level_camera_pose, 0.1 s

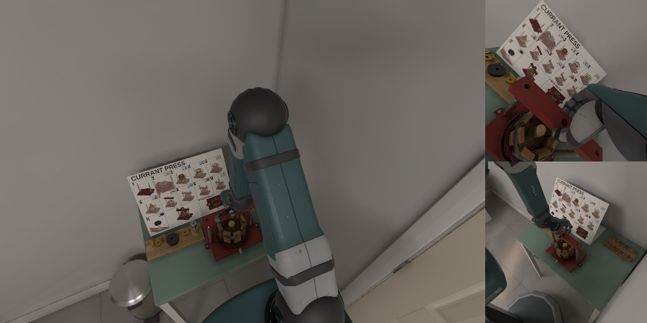R -50 797 493, 7 100 -3, -42 6 91, 31, tips 15 24 124, 21 69 125, 4 70 125. Base. Camera 1014, 0 72 69, 100 0 0
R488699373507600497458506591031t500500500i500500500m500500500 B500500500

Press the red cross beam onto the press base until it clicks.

R488699373507600497458506591016t502524493i499485496m500492497
